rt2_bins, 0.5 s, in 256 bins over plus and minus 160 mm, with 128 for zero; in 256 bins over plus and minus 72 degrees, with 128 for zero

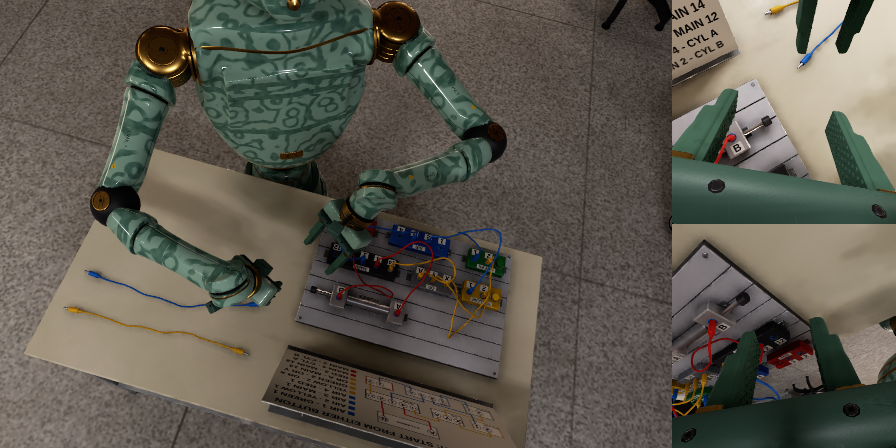R 462 -114 994, -27 38 -88, -81 -58 0, 40. L 457 1 1073, 21 -54 -82, -93 -36 0, 71. Base. Camera 830 -143 2083, -39 17 -90, 23 97 9

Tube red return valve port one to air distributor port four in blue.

0 132 96 77 155 147 78 182 128 127 128 128 128 128 90 128 128 128
